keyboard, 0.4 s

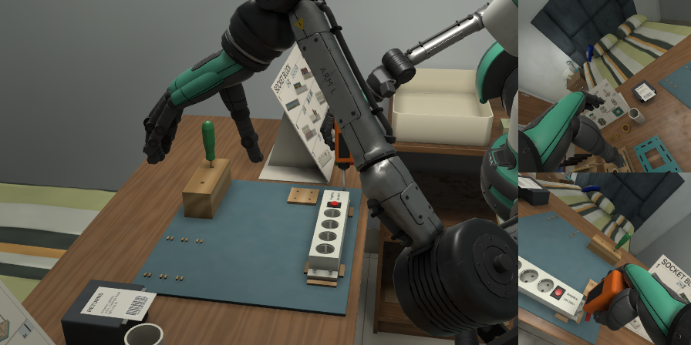R 174 601 1311, -8 100 -3, -98 -7 20, 36, tips 12 16 124, 24 65 126, 7 67 126, -10 43 56, -22 42 51. L -72 313 677, 0 100 1, 98 1 -20, 96, tips 15 12 123, 21 -106 124, 4 -106 125, -13 -107 122, -28 -104 102. Base. Camera 775, -1 45 89, 100 3 0

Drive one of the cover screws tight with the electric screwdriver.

R> x15 thumb 3 0 0 index 1 1 0 middle 0 -1 -1
